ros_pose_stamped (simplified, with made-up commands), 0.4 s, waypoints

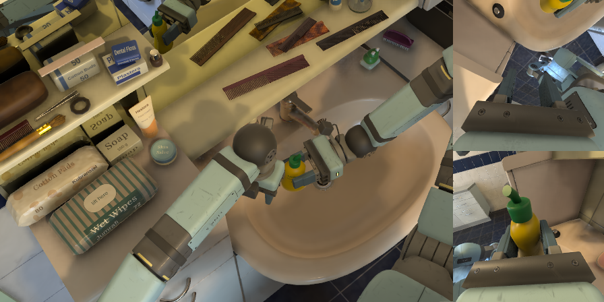R 392 -369 200, 55 83 -9, 83 -55 0, 40. L 402 -243 324, 0 0 -100, -98 -18 0, 44. Camera 112 154 1322, 34 -38 -86, -83 -55 -8
right_pose: {position: {x: 0.3919, y: -0.3691, z: 0.2001}, orientation: {x: -0.652, y: -0.348, z: -0.593, w: 0.320}}
right_gripper: {position: 0.0404}
left_pose: {position: {x: 0.4018, y: -0.2433, z: 0.3236}, orientation: {x: -0.766, y: 0.642, z: -0.001, w: 0.001}}
left_gripper: {position: 0.0440}

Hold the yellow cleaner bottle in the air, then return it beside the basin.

right_pose: {position: {x: 0.4002, y: -0.2792, z: 0.2153}, orientation: {x: -0.594, y: -0.439, z: -0.543, w: 0.399}}
right_gripper: {position: 0.0357}
left_pose: {position: {x: 0.4019, y: -0.2431, z: 0.3237}, orientation: {x: -0.770, y: 0.638, z: -0.001, w: 0.001}}
